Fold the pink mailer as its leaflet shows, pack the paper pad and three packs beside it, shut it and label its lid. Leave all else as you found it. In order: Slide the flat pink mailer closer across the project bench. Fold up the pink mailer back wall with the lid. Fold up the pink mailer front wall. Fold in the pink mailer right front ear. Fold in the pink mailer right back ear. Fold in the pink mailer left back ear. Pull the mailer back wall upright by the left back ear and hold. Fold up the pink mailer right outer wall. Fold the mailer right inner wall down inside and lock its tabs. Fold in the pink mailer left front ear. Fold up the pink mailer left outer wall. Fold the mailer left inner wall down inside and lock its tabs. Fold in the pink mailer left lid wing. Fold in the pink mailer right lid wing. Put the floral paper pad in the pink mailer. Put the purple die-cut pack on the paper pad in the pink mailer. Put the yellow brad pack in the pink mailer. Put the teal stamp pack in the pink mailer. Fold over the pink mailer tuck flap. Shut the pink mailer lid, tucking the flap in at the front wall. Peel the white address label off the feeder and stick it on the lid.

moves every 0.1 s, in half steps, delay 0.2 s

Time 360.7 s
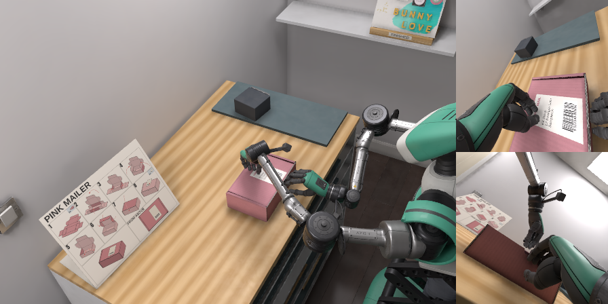C544 R529814529420550533456413523018t514530624i521563625m504564625r487564622l473566610e614784582 L499803544500600501518501402005t515463625i521444625m504443625r487443622l473441609e545771450

L525504486
L531504482
L531504482
L531504482t500501500
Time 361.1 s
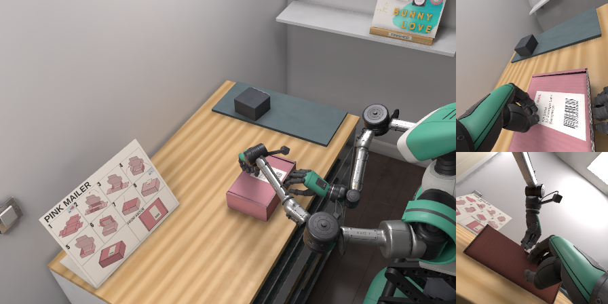C544 R529814529420550533456413523018t514530624i521563625m504564625r487564622l473566610e614784582 L502805542500600501518501402004t515462625i521444625m504443625r487443622l473441609e545771445

L533504483
L533504483t501502500
L531504482
L532504480t501503500e503498468
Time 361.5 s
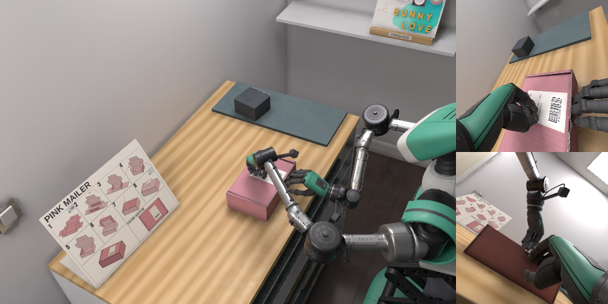C544 R529814529420550533456413523018t514530624i521563625m504564625r487564622l473566610e614784582 L508805538499600501518501402002t514461624i521444625m504443625r487443622l473441609e545771438

L532504480t501503501e504492470
L533504483e505496473
L530504484
L519504489t501503501
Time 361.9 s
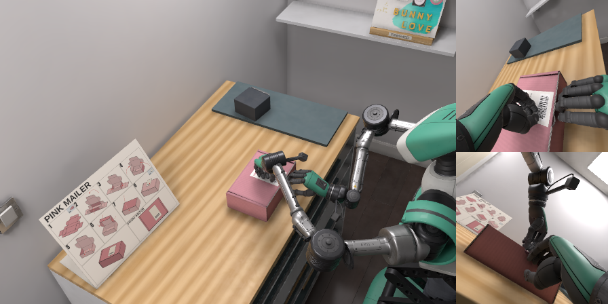C544 R529814529420550533455413523018t514530624i521563625m504564625r487564622l473566610e614784582 L515806535499600501518501402003t515462624i521444625m504444625r487443622l473441609e546771431

hold
hold
hold
R517492497 L501484498t501510501i500493500m500493500r500494500l500494500
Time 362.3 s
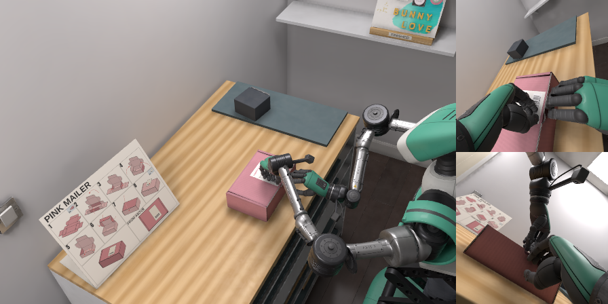C544 R529814529420550533456413523018t514530624i521563625m504564625r487564622l473566610e614784582 L518806533500600501518501402003t515462624i521444625m504444625r487443622l473441609e546771429

R534482499499500497500t501497500i500504500m500503500r500503500l500503500 L501466498t502518500i500488500m500488500r500488500l500492500
R546464525493500487500t501491500i500509500m500509500r500509500l500509500 L496454494t500518500i500484501m500485500r500484500l499487500
R550450552487502478500t500490500i500510500m500510500r500510500l500510500 L492452485t499510499i500488500m500489500r500490500l500489500
R551440568485500472500 L478452460t499503500i500493500r500494500l500491500
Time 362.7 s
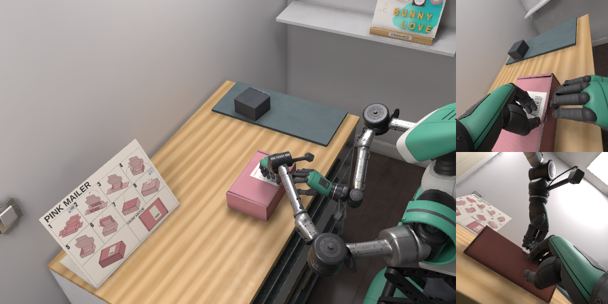C544 R534811530421552532454415523022t515528624i521565625m504565625r487566622l473568610e618782587 L518801532500600501518501402025t516475625i521435625m504435625r487434622l473434609e546769429

R551438573484500470500 L463452432
R549438572483500471500e591456564 L454452418m500499500e512490459
R546444564484500474500 L453452416e515486461
R529464539491500482500 L455452417
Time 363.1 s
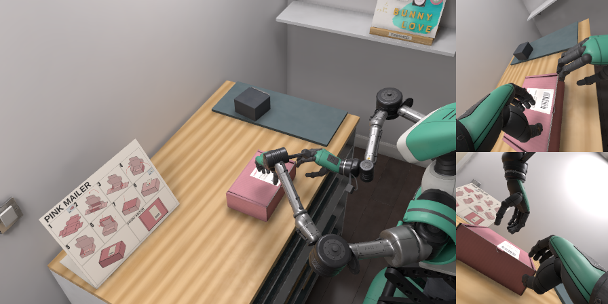C544 R545799545434571525437430533039t515520624i521574625m504574625r487574622l473576610e636774602 L512791522500600501518501402040t515481624i521426625m504426625r487426622l472423609e548767423

R512486513 L457454425
L472476452
hold
R499500502
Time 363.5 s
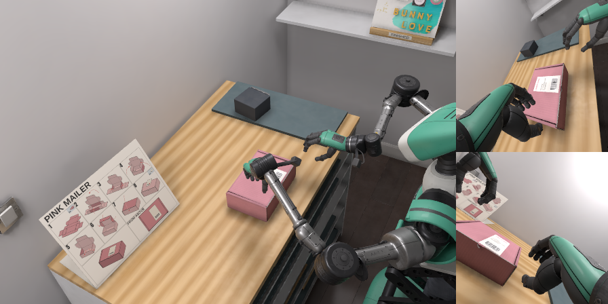C544 R551793552442578521430438537040t515520624i521574625m504574625r487575622l473576610e643770606 L503781505500600501518501402041t515481625i521426625m504426625r487425622l472423609e550765418

L502498501
hold
hold
hold
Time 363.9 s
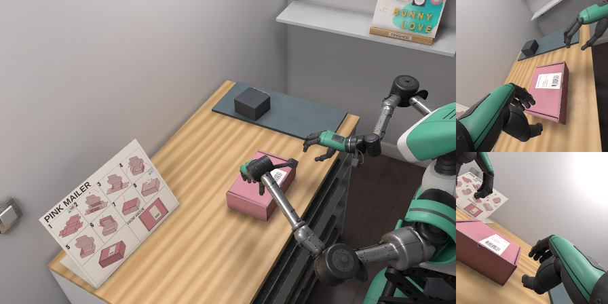C544 R551794552442578521430438537040t515520624i521574625m504574625r487575622l473576610e643770606 L502781504500600501518501402041t515481625i521426625m504426625r487425622l472423609e550765418

L500500500
hold
hold
hold
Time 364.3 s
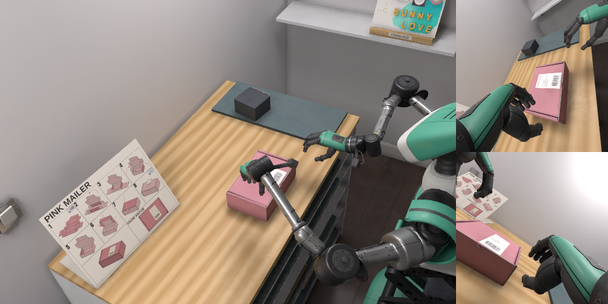C544 R550794552442578521430438537040t515520624i521574625m504574625r487575622l473576610e643770606 L502781504500600501518501402041t515481625i521426625m504426625r487425622l472423609e550765418

hold
hold
hold
hold
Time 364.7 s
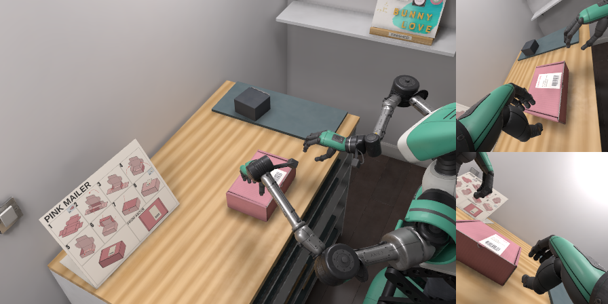C544 R550794552442578521430438537040t515520624i521574625m504574625r487575622l473576610e643770606 L502781504500600501518501402041t515481625i521426625m504426625r487425622l472423609e550765418

hold
hold
hold
hold
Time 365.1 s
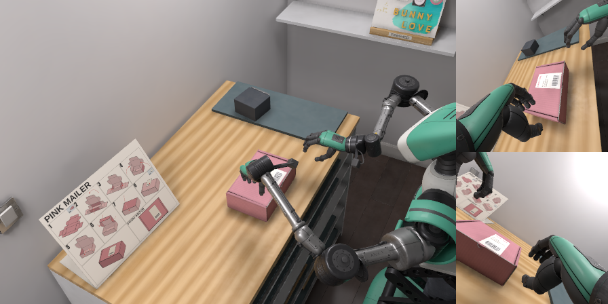C544 R550794552442578521430438537040t515520624i521574625m504574625r487575622l473576610e643770606 L502781504500600501518501402041t515481625i521426625m504426625r487425622l472423609e550765418

done
